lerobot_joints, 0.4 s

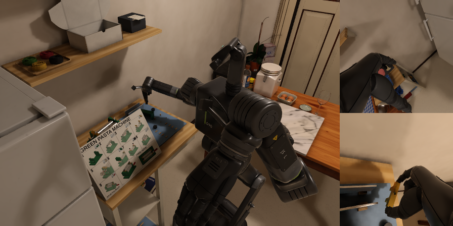R joints -40 29 75 90 17 -78 53, -55 -767 71, 0 0 -100, -38 -92 0, 42, tips 15 9 124, 15 86 125, 6 45 63, -10 42 57, -22 41 51. L joints 114 36 -48 63 63 -114 17, 513 322 622, 0 0 -100, -100 0 0, 96, tips 15 12 123, 21 -106 124, 4 -106 125, -13 -107 122, -28 -104 102. Torso joints 361. Base. Camera 746 514 1090, -50 -62 -61, -77 63 -2
{"right_j1.pos": -39.9, "right_j2.pos": 28.6, "right_j3.pos": 74.9, "right_j4.pos": 89.5, "right_j5.pos": 17.5, "right_j6.pos": -77.7, "right_j7.pos": 53.0, "right_grip.pos": 43, "right_thumb_x.pos": 14.9, "right_thumb_y.pos": 8.7, "right_thumb_z.pos": 124.5, "right_index_x.pos": 14.8, "right_index_y.pos": 85.6, "right_index_z.pos": 125.5, "right_middle_x.pos": 6.1, "right_middle_y.pos": 44.8, "right_middle_z.pos": 62.6, "right_ring_x.pos": -10.0, "right_ring_y.pos": 41.7, "right_ring_z.pos": 56.5, "right_little_x.pos": -21.7, "right_little_y.pos": 41.5, "right_little_z.pos": 50.8, "left_j1.pos": 113.7, "left_j2.pos": 35.8, "left_j3.pos": -48.1, "left_j4.pos": 62.6, "left_j5.pos": 62.7, "left_j6.pos": -113.5, "left_j7.pos": 16.8, "left_grip.pos": 100, "left_thumb_x.pos": 15.0, "left_thumb_y.pos": 12.0, "left_thumb_z.pos": 123.1, "left_index_x.pos": 21.1, "left_index_y.pos": -105.7, "left_index_z.pos": 124.2, "left_middle_x.pos": 4.0, "left_middle_y.pos": -106.2, "left_middle_z.pos": 125.3, "left_ring_x.pos": -12.5, "left_ring_y.pos": -106.9, "left_ring_z.pos": 121.5, "left_little_x.pos": -28.1, "left_little_y.pos": -104.4, "left_little_z.pos": 102.2, "t1.pos": 360.6, "forward.pos": 0.0, "left.pos": 0.0, "turn_left.pos": 0.0}

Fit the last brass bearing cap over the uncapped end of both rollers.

{"right_j1.pos": -41.1, "right_j2.pos": 30.1, "right_j3.pos": 76.8, "right_j4.pos": 95.5, "right_j5.pos": 19.8, "right_j6.pos": -83.5, "right_j7.pos": 51.9, "right_grip.pos": 28, "right_thumb_x.pos": 16.0, "right_thumb_y.pos": 32.2, "right_thumb_z.pos": 121.5, "right_index_x.pos": 16.8, "right_index_y.pos": 61.7, "right_index_z.pos": 122.5, "right_middle_x.pos": 6.1, "right_middle_y.pos": 45.0, "right_middle_z.pos": 62.5, "right_ring_x.pos": -10.0, "right_ring_y.pos": 43.7, "right_ring_z.pos": 55.5, "right_little_x.pos": -21.4, "right_little_y.pos": 41.6, "right_little_z.pos": 50.5, "left_j1.pos": 113.7, "left_j2.pos": 35.8, "left_j3.pos": -48.1, "left_j4.pos": 62.6, "left_j5.pos": 62.7, "left_j6.pos": -113.5, "left_j7.pos": 16.8, "left_grip.pos": 100, "left_thumb_x.pos": 15.0, "left_thumb_y.pos": 12.0, "left_thumb_z.pos": 123.1, "left_index_x.pos": 21.1, "left_index_y.pos": -105.7, "left_index_z.pos": 124.2, "left_middle_x.pos": 4.0, "left_middle_y.pos": -106.2, "left_middle_z.pos": 125.3, "left_ring_x.pos": -12.5, "left_ring_y.pos": -106.9, "left_ring_z.pos": 121.5, "left_little_x.pos": -28.1, "left_little_y.pos": -104.4, "left_little_z.pos": 102.2, "t1.pos": 360.6, "forward.pos": 0.1, "left.pos": 0.1, "turn_left.pos": 0.0}
